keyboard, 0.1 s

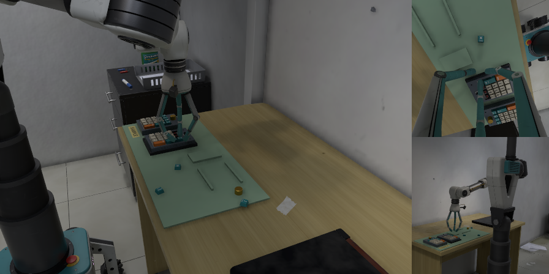R -87 466 887, 0 100 0, -87 0 50, 26, tips 0 -20 199, 17 10 200, -17 10 200. Base. Camera 528, -1 47 88, 100 2 0

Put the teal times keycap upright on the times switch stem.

> s10 e10
